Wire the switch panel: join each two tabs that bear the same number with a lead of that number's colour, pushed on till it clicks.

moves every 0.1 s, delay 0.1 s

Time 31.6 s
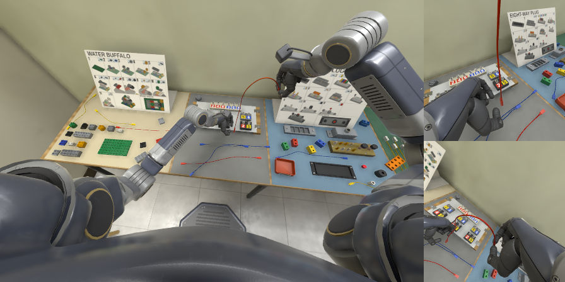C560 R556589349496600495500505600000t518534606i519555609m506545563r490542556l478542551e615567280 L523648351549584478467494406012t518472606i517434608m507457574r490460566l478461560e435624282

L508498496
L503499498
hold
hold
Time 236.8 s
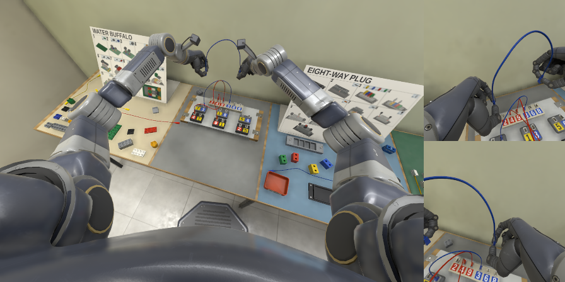C560 R530609400459588524537492593001t519534606i521554608m507545563r490543556l478542551e589582300 L493610404548587492475504403001t518466606i519445608m507455562r490457556l478458550e419579317

hold
Rt501508497i500492495
R500504499i500491494 L501499499t501493497i502508495l500500501
R501509498
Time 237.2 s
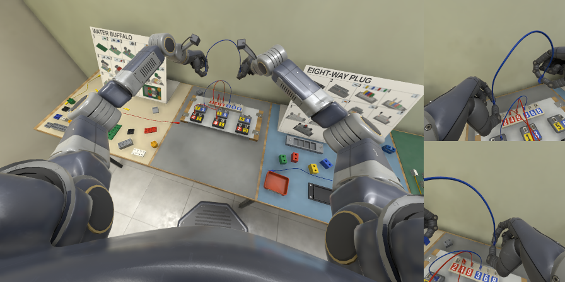C560 R530610400459588524537492593000t519534607i523554608m507545563r490543556l478542551e589583300 L493610404548587492475504403001t518466606i519445608m507455562r490457556l478458551e419579317

R502518498t501508496i498491494 L502500498t501492497i502509495
R502526499i496491494 L502501499l501500500
R502532499 L502504499
R501536499e495514495 L502506499
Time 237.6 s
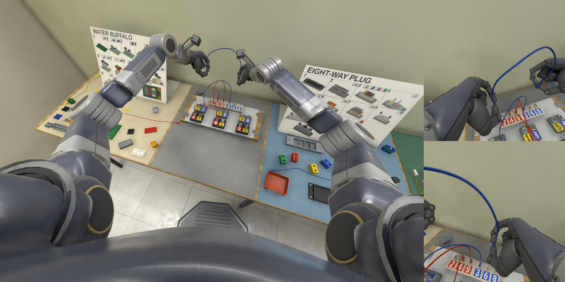C560 R531621400459588524537492593001t519534607i520554608m507545563r490543556l478542551e588588298 L494610404548587492475504403000t518465606i521445608m507455562r490457556l478458551e420580318

R500537498500501500500t502508496i501492495e495512496 L501508498
R500535498 L500509498
R500534499 L500511499
R500534499 L500511499
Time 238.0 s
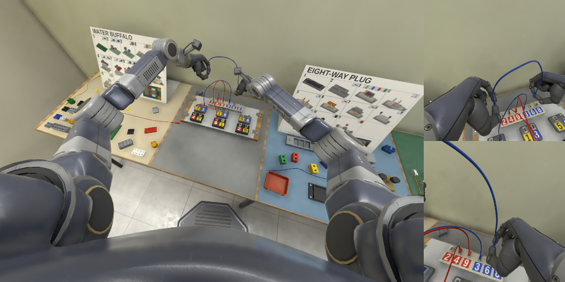C560 R531635400459588525538492592001t520534607i519554608m507545563r490543556l478542551e587593297 L494614404548587492475504403000t518465606i521445608m507455562r490457556l478458551e420581317

R500532499 L500509499
R500527498 L500508498
R500519498 L500506498
R500513499e496501502 L500503498
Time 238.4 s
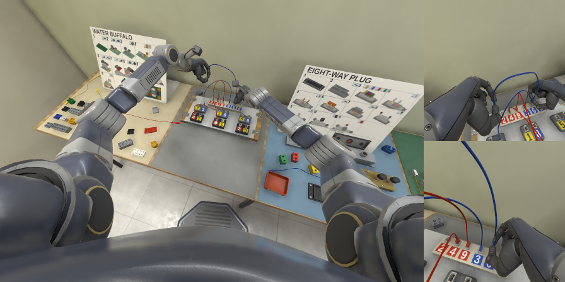C560 R531649400459588524537492592001t520534607i520554608m507545563r490543556l478542551e583598295 L494619404548587492475504403000t518465606i521445608m507455562r490457556l478458551e421584316

R500506499 L500501499
hold
hold
hold
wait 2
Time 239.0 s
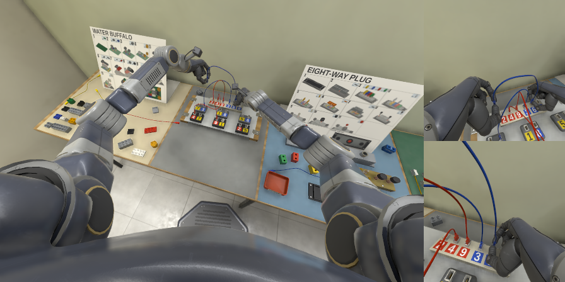C560 R531651400459588525538492592001t520534607i520554608m507545563r490543556l478542551e582599295 L494619404548587492475504403000t518465606i521445608m507455562r490457556l478458551e421584316

R500500499 L501498498
Rt500509496
hold
hold
R500499499498493496500 Lt502492497i499509494
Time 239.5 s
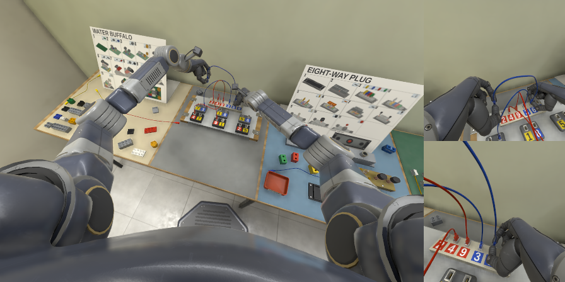C560 R531651400459588525538492592001t520534607i520554608m507545563r490543556l478542551e582599295 L494619404548587492476504403000t518465606i521445608m507455562r490457556l478458551e421584316

R500500499497488493500
R500500499498492495500
R500502499
R500502499
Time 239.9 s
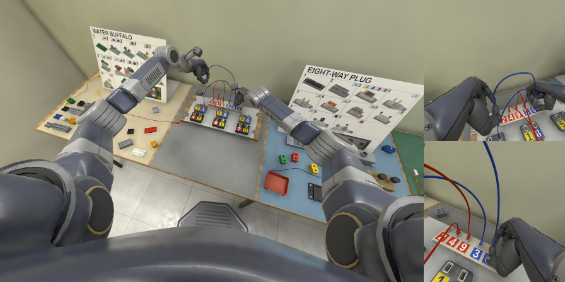C560 R532652400463591517526493596001t520534607i520554608m507545563r490543556l478542551e582595297 L494619404548587492476504403001t519466607i519445608m507455562r490457556l478458551e421584316

R500502498
L500499499
hold
hold
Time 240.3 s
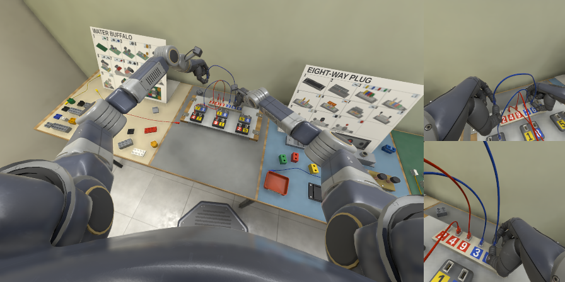C560 R531653400462591517527493596001t520534607i520554608m507545563r490543556l478542551e582596297 L494619404548587492476504403001t519466607i519445608m507455562r490457556l478458551e421584316

hold
R500503498t500513493i502488492l500500501
R500506498t500517490i502485489
R500509497i503485489
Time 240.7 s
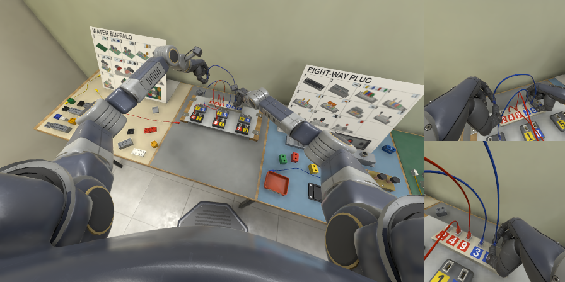C560 R531653400462591518527492596001t520534607i519554608m507545563r490543556l478542551e582596297 L494619404548587492475504403001t519466607i519445608m507455562r490457556l478458551e421584317

R500511497l501500500
R500513496
R500514496
R500513495
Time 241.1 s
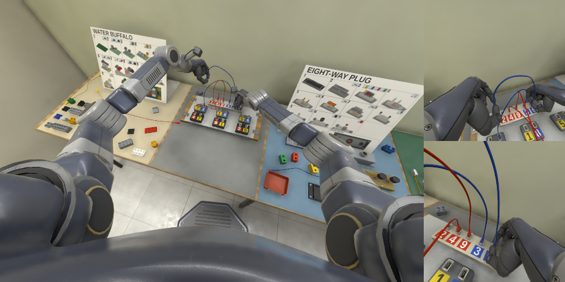C560 R531655400462591518527492596001t520534606i519555607m507545563r490543556l478542551e582597297 L494619404548587492475504403001t519466607i519445608m507455562r490457556l478458551e421584317

R500513496
hold
hold
R501507497t499514494i503485493
R501502498t499510496i502489495
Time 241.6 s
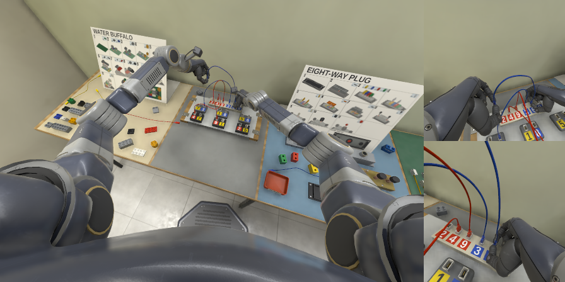C560 R531655401462591519527492596001t520535605i519556607m507545563r490543556l478542551e581597298 L494619404548587492475504403001t519466607i519445608m507455562r490457556l478458551e421584317

R500501497t500503498i501496498
R500502496t500500499i500500499
R500499496t500498500i499502500e501498500
R500495496501501501500t500497500i500503500e503497500
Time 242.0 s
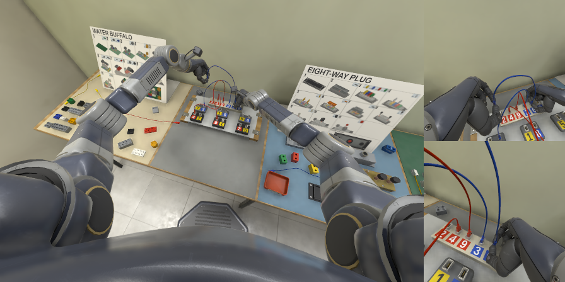C560 R531655400462591517527493596001t520535605i519556607m507545563r490543556l478542551e582597296 L494619404548587492476504403001t519466607i519445608m507455562r490457556l478458551e421584316

R502489497501503502500t500495500i500503500
R503484498501504503500t499492501i499510499m500499503r500499502l500499502
R504478499502505503500t498489501i498515499m500498507r500497504 L500499498500501500500
R504475498502505503500t498499501i499505500m500498507r500498506l501498505
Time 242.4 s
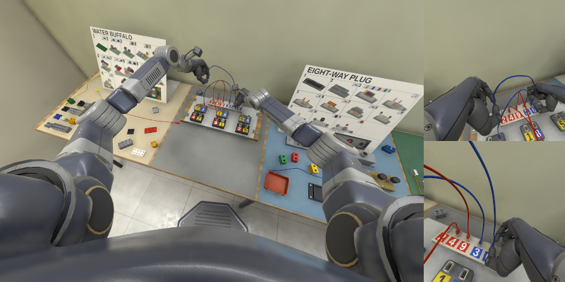C560 R532650399460590520531492595012t520527606i518564607m507545564r490542557l478542552e585597295 L494619404548587492475504403001t519466607i519445608m507455562r490457556l478458551e421584316

R504472498501504503500t498494501i499508500m500499507r500499503l500499504 L500500499
R503469498501503502500t497490505i498511505m500500505r500500502l500500503
R504465497t497489504r500500502l500500503e509487503
R504464496t498492503l500500502e510484504
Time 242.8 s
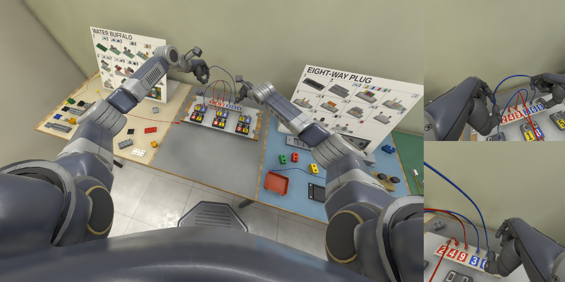C560 R534639399459588524537492593023t517521608i516574609m507543572r490540562l478540556e587596294 L494619404548587491475504403001t519466607i519445608m507455562r490457556l478458551e421584317

R505463496r500500502e509485504 L500499498t500492496i502508495
R506465495t501503496i501496496r500500503l501499502e509486503 L503499497
R510470493 L510499494
R515476490i501496496 L519499490
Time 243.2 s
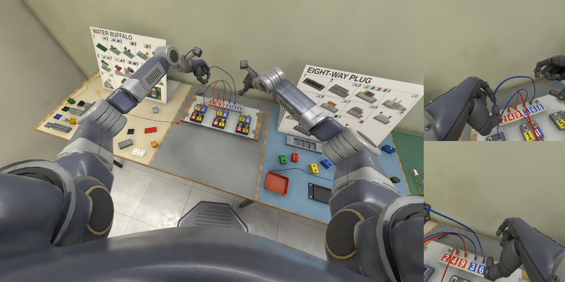C560 R536623397459588525537492592033t516514610i515580611m507543574r490540564l478540559e592589295 L495619404548587491475504403000t518466607i520445608m507455562r490457556l478458551e421584316

R522485486t499500500i500501500 L529499484e507499503
R527492483t500502499i500499499 L537499480e509498504
R529497481 L542499478e513498506
R531499480i500498499 L545499477
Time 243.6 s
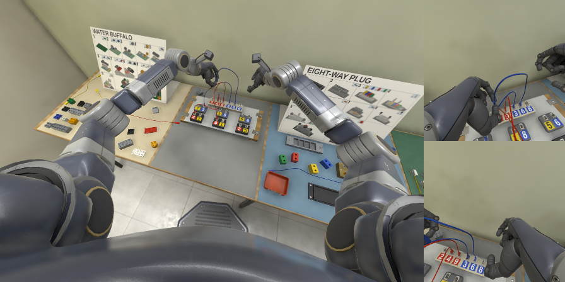C560 R545616392459588525537491592029t516517607i516577608m507543574r490540566l479539560e599588289 L506619398548587491475504403000t518465607i520445608m507455562r490457556l478458551e423584317

R532500480e518503476 L546499477t500491496
R531500480e517502475 L546500476
R531499480e515502475 L545499476
R530499481e513503475 L544500477
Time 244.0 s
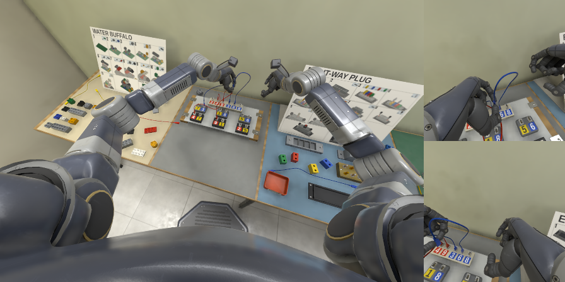C560 R559616384459588525537491592026t517519606i516575607m507543574r490540566l479539560e607590278 L526619388548587491475504403000t518465607i520445608m507455562r490457556l478458551e431583320

R529499482e511502477 L540503479
R527500482t500503500i500496500e509502478 L534508482501499500500
R523499484t500504500e508501481 L524515487
R519499487i500495500e506500484 L515522491501499501500
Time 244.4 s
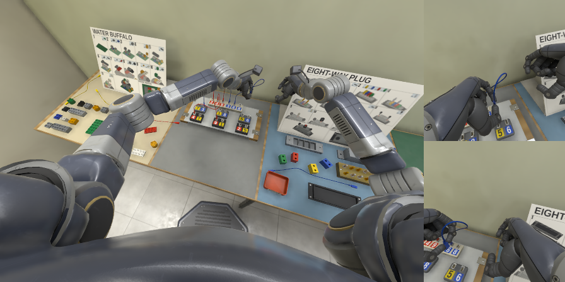C560 R571616376459588525537491592025t516519606i516575607m507543574r490540566l479539560e612592267 L544621379548587492475504403000t518465607i520445608m507455562r490457556l478458551e442583322

R516499489 L507528495501498501500
R514499490i500500501 L501533497501497501500
R514500490t500499500i500498500r500500499l500500499 L498536498
R513499491t500499500i500500501r499500500 L498535499501498501500
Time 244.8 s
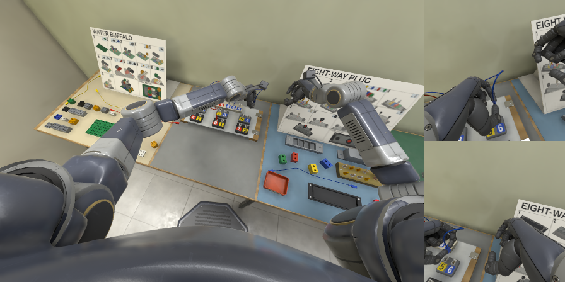C560 R580616371459588525537492592019t516523606i517570608m507543574r490540566l479539560e614592260 L549633377546588494478505403000t517465607i520445608m507455562r490457556l478458551e447589320

R512499492t500501500i500498499r499500500 L499531500502498501500e507510495
R510499492i500501500r500500501 L499525499
R507499494 L498518499501499500500
R504499496i500501500 L499511499
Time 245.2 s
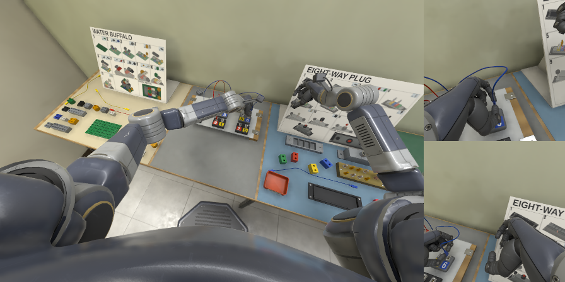C560 R585616368459588525537492592018t516523606i517569607m507543574r490540566l479539559e615592256 L548647377545589496480507402000t517465607i520445608m507455562r490457556l478458551e449593317

Rl500500501 L499505499500499500500
L499501499
hold
hold
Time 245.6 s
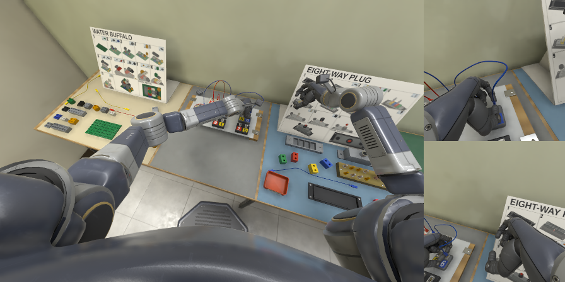C560 R587616367459588525537492592018t516524606i517570607m507543574r490540567l479539560e615593255 L548650377545589497481507402000t517465607i520445608m507455562r490457556l478458551e450595316

hold
hold
R498498499 L498499499
L498499500
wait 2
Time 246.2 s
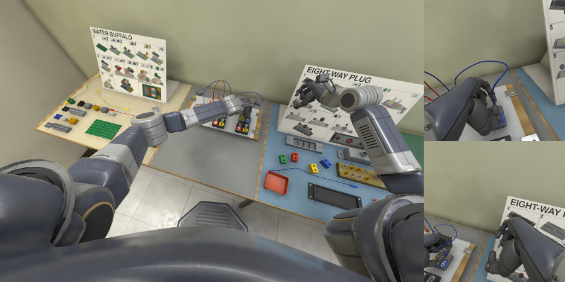C560 R586616367459588525537492592018t516524606i517570607m507543574r490540567l479539560e615592255 L548650378545589497481507402000t517465607i520445608m507455562r490457556l478458551e450595316

hold
L499501498498501500500
L499502499497503500500
L499502499
L499502499
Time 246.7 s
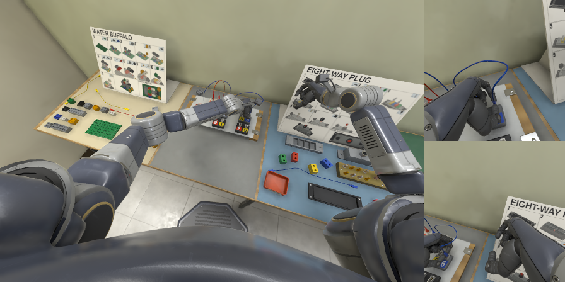C560 R586616367459588525537492592018t516524606i517570607m507543574r490540567l479539560e615592255 L548651377545589494479504402000t517465607i520445608m507455562r490457556l478458551e451594317

L499503499
L498502499
L498501499
hold
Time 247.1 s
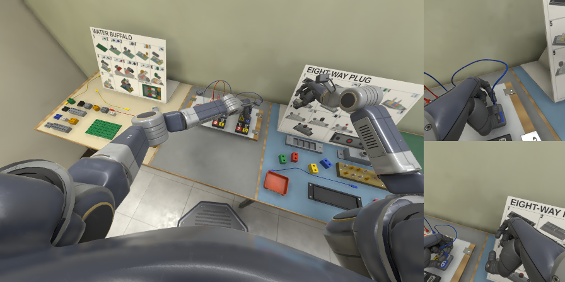C560 R586616367459588525537492592018t516524606i517570607m507543574r490540567l479539560e615592255 L548652377545589494478504403000t517465607i521445608m507455562r490457556l478458551e451595316

hold
hold
L499503498t501489494i500510494m500500501
L499507498t502484491i501514491r500500501
L498509497t502483490i502516490
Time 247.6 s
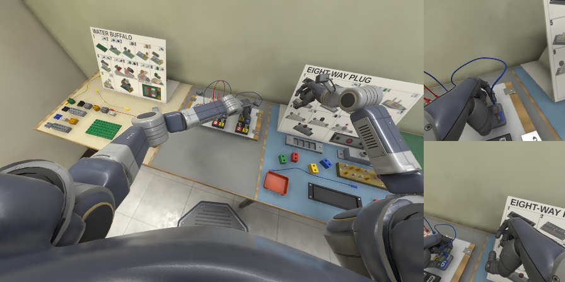C560 R586616367459588525537492592018t516524606i517570607m507543574r490540567l479539560e615592255 L548653377545589494478504403000t518465606i519445608m507455563r490457556l478458551e451595316

L498511496
R499500500 L498514496499500501500r500500499
L498515495m500500499
hold
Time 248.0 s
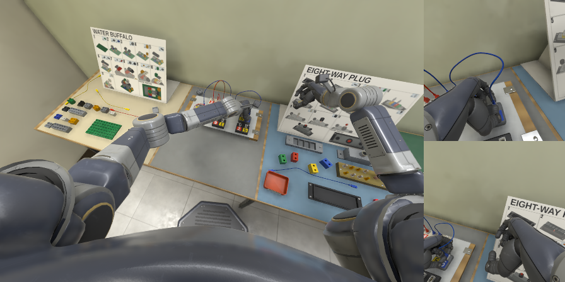C560 R586616367459588525537492592018t516524606i517570607m507543574r490540567l479539560e615593255 L548654378546589494478505403000t518465606i519445608m507455563r490457556l478458551e452596316

hold
hold
L498507497
L499503498t501487494i502513493e502496502
L499502497t500496498i500505498
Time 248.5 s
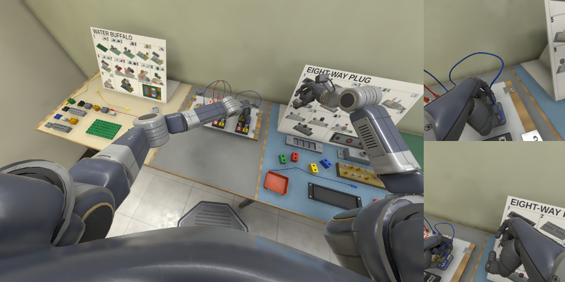C560 R586616367459588525537492592018t516524606i517570607m507543574r490540567l479539560e615593255 L548654378545589494478504403000t518465606i519444608m507455562r490457556l478458551e452596316

L498501496t500501500i500499500
L498499496t500503501i500498500
L498496496500501499500t500504500i500497500
L497490497500502499500
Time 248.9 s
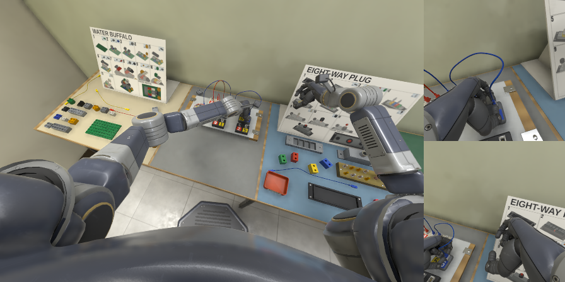C560 R586616367459588525537492592018t516524606i517570607m507543574r490540567l479539560e615593255 L548654377545589493478504403003t518466606i519442608m507455562r490457556l478458551e451595316

L497485498500502498500t500500499
L497480499500503498500i500501499
L497478500499503498500t500499500i500498499m500501505r500501502l500500502
L496476500499503498500m500501506r500502506l501502505
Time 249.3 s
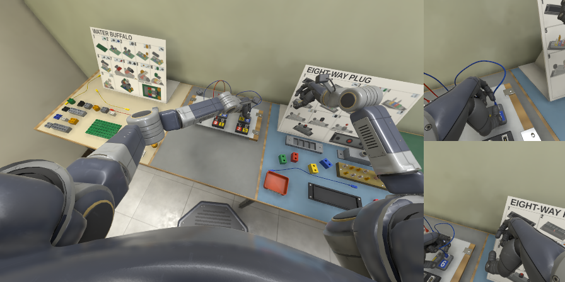C560 R586616367459588525537492592018t516524606i517570607m507543574r490540567l479539560e615593255 L547646376547588491474504403004t518467605i519440608m507455563r490457556l478458551e447593317

L496474500500503498500t499504501i499495500m500500506r500501505l500502503
L495472499t499511501i498488500m500500506r500501503l501502505e491488506
L495468498500501499500t497514502i497484500m500500506r500502504l500500503e492486507
L495466498t498511501i498487500e492486506
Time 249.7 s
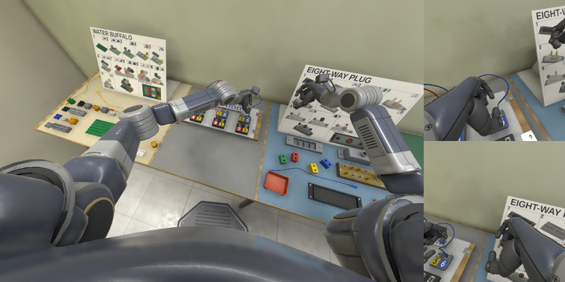C560 R586616367459588525537492592018t516524606i517570607m507543574r490540567l479539560e615593255 L545634376548587489471504404019t517476607i517429608m507456572r490459562l479460557e442589320

L495464498t498507500l500500502e493486506
L495463498r500500502l500501502e494485506
L494463498t500502500e494484505
L495467498t501501500r500499501e496485505
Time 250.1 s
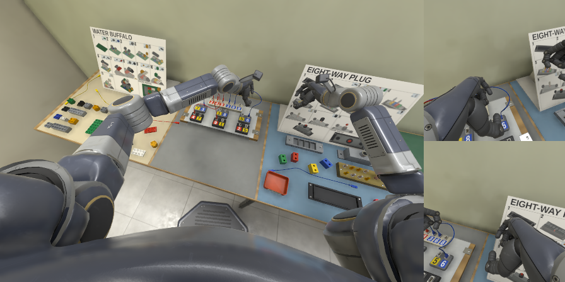C560 R586616367459588525537492592018t516524606i517570607m507543574r490540567l479539560e615593255 L544620376549587489471504404029t515483607i516422608m507456574r490461565l478461559e440584322

L496472497r500499501
L497479498
L497486499
L498494499
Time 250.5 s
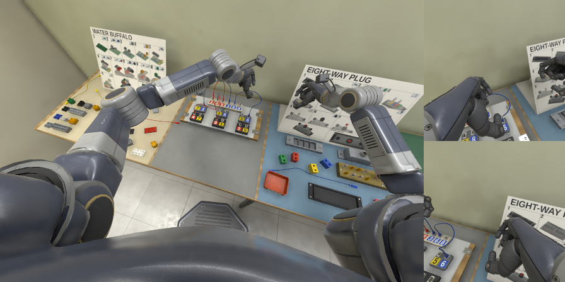C560 R586616367459588525537492592018t516524606i517570607m507543574r490540567l479539560e615593255 L542609375549587489471504404030t516484607i516422608m507456574r490460566l478461559e438578323

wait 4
L499500499
hold
hold
hold
R499498498500499500500t500501500i500499500 L497500496500499501500t501492500i501508500
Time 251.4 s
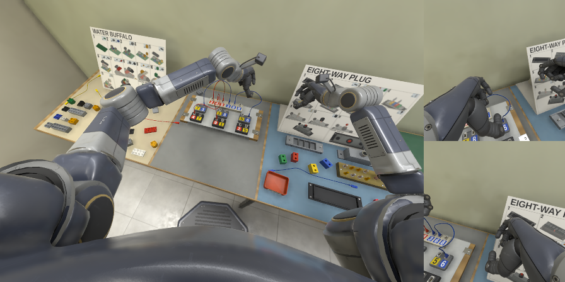C560 R586616367459588525537492592018t516524606i517570607m507543574r490540567l479539560e615593255 L542609375549587489471504404030t516484607i516422608m507456574r490460566l478461559e438578323

R499497497500498500500t501503499i501497499m500500499r500500498l500500499 L494499493500498503500t501488500i501511500
R500496495499497501500t500501500i500499500m500500501r500500499e503494499 L491499489500496507500t501489499i501512500
R500495492498495501500t500503499i500497499m500500499r500500499 L489499484501494509500t501492499i501505500
R500494491498494501500t501502501i500498501m500500501r500500501 L488498480501492511500i501505500
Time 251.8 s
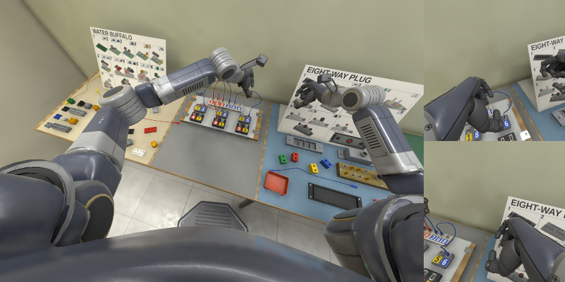C560 R587615365457588522534493594015t517526606i517568607m507543574r490540565l478539559e617591254 L540609372543590491475502403013t517473607i517433608m507456574r490460566l478461559e437576324

R501494490498493501500t500501500i500498500r500500501 L486499479500491513500t500499500i500501500e506483505
R501493490498493501500i500500501l500500501 L485499478500491514500t500505499i501506498r500500499
R500493490498493501500t500501499i500498499r500500499l501500500 L484499477501491515500t500502500i500501500r499500500
R500493490499492501500t500500501i500500501r499500500 L484499477501491514500t500499499i500503499
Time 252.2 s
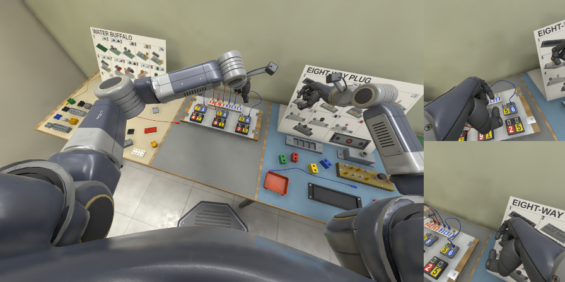C560 R587613361454587515524496597013t517527606i517567608m507543574r490540566l478539559e618589253 L533609364526597497489500401011t517472606i518437607m507456574r490460566l478461559e439569326

R500493489498492501500r499500500 L485499478500491514500t501492498i501506498m500501498r500500498l501500498
R500493490498494501500t500500501i500501501r500500501 L486499481500492513500t500499500i500499500m500501501r501500500l501500500
R500494492499495501500 L488499483500494511500t500500501
R500496494499496501500 L491499487500496508500r500500501l500500501
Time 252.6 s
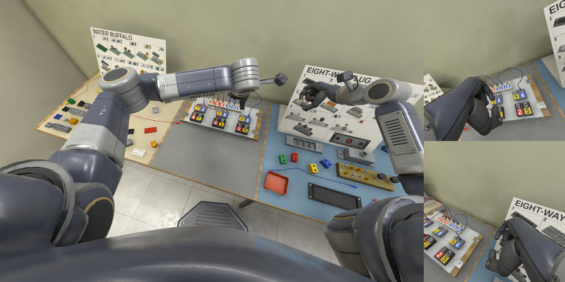C560 R587610357451587508515499599013t517527607i517566608m507543574r490540566l479539559e618588252 L527609356508600500501500400004t518468605i519441606m507457573r490460565l479461558e444566327

R499497496499497501500 L494500492500497505500e506493501
Re502496501 L497500496
hold
hold
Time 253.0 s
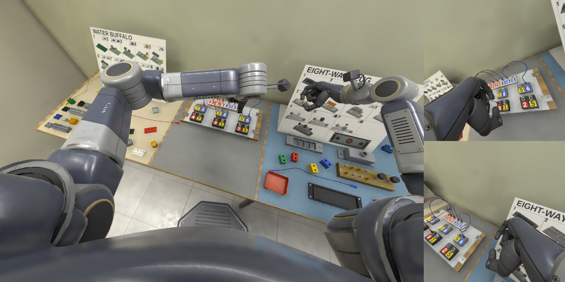C560 R587609356450586505510500599012t517528607i517567608m507543574r490540567l479539559e619587252 L524609353500600500505500400008t517470606i518437607m507457575r490460566l479461559e446563327

hold
B499498496
B497494485
B493487469
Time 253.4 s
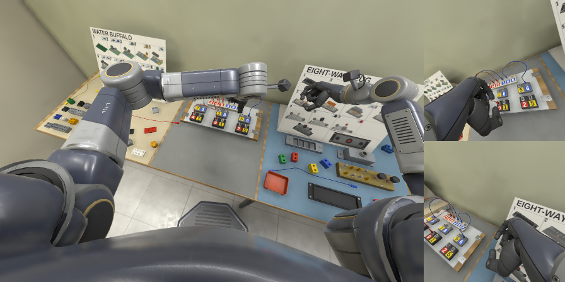C560 R587609356450586505510500599012t517528607i517567608m507543574r490540567l479539559e619587252 L524609352500600500505500400008t517470606i518437607m507457575r490460566l479461559e447563327

B490480454
B487475443
B485472436
B484471432
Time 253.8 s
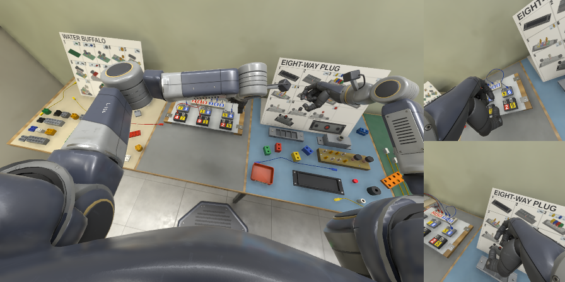C560 R588609355450586505510500599012t517528607i517567608m507543574r490540567l479539559e619587251 L524609352500600500505500400008t517470606i518437607m507457575r490460566l479461559e447563326

B484472432
B485474437
B487477446
B491482459
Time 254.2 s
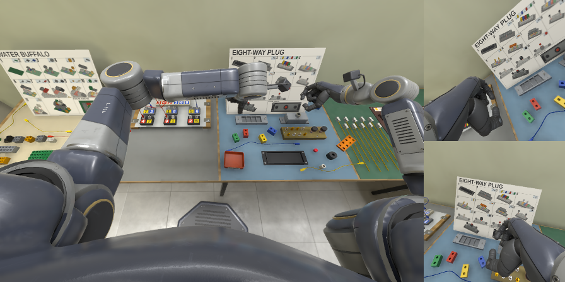C560 R587609356450586505510500599012t517528607i517567608m507543574r490540567l479539559e620587249 L524609352500600500505500400008t517470606i518437607m507457575r490460566l479461559e449563327

B494489474
R497499501500500499500 B498496489
hold
hold
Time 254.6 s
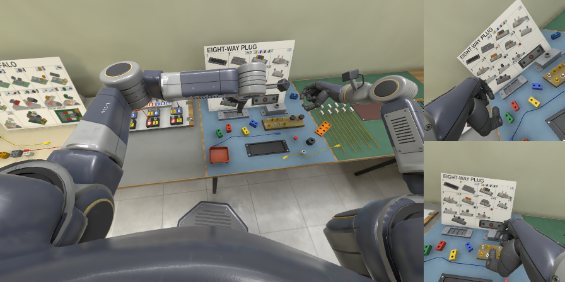C560 R586609356450586505510500599012t517528607i517567608m507543574r490540567l479539559e617587253 L523609353500600500505500400008t517470606i518437607m507457575r490460566l479461559e445563328

L499499499500500500500
L502499497
hold
hold
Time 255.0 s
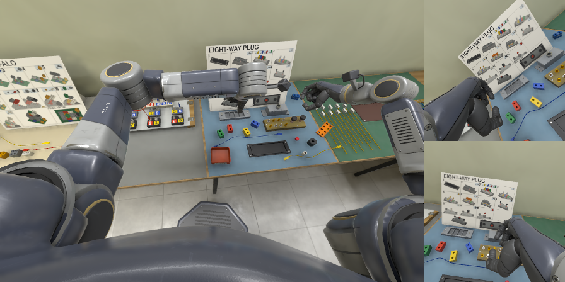C560 R587609356450587505510500599012t517528607i517567608m507543574r490540567l479539559e619587252 L524609352500600500505500400008t517470606i518437607m507457575r490460566l479461559e447563327

hold
hold
R499499499 L499505499
L500513498
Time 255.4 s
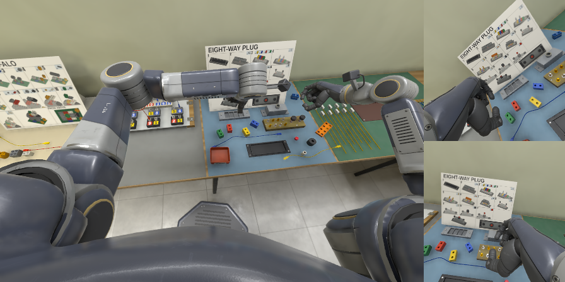C560 R587609356450587505510500599012t517528607i517567608m507543574r490540567l479539559e619587252 L524609352500600500505500400008t517470606i518437607m507457575r490460566l479461559e447563327

L499523498
L498532499
L498541500e499518497
L498547499e500520496
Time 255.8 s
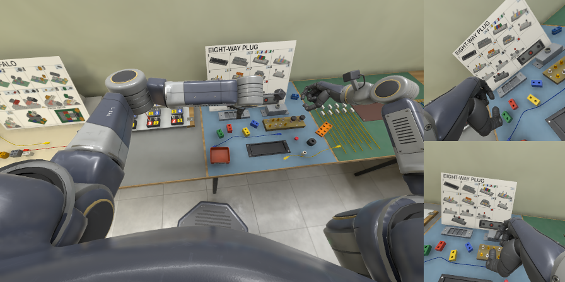C560 R588609356450587505510500599012t517528607i517567608m507543574r490540567l479539559e619587252 L524621352500600500505500400008t517470606i518437607m507457575r490460566l479461559e446571326

L498549499e501524494
L499548499e503524493
L499543499e504520494
L498537499500499499500e504516495
